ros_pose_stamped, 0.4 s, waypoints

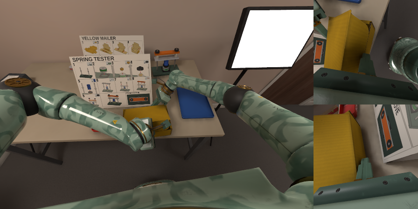R 526 -45 47, -19 64 -75, 97 1 -24, 0. L 345 -23 92, 36 -25 -90, -93 0 -38, 0. Base. Head -9 53. Camera 133 -11 586, 60 -9 -80, -15 -99 0
right_pose: {position: {x: 0.5258, y: -0.0454, z: 0.0467}, orientation: {x: -0.687, y: -0.634, z: -0.156, w: 0.320}}
right_gripper: {position: 0.0000}
left_pose: {position: {x: 0.3448, y: -0.0230, z: 0.0921}, orientation: {x: -0.672, y: 0.705, z: -0.222, w: 0.047}}
left_gripper: {position: 0.0000}
base: {forward: 0.0000, left: 0.0000, turn_left: 0.000}
head: {pan: -0.150, tilt: 0.921}

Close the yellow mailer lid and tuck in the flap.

right_pose: {position: {x: 0.5253, y: -0.0454, z: 0.0468}, orientation: {x: -0.687, y: -0.633, z: -0.155, w: 0.320}}
right_gripper: {position: 0.0002}
left_pose: {position: {x: 0.3471, y: -0.0245, z: 0.1576}, orientation: {x: -0.696, y: 0.706, z: -0.129, w: 0.008}}
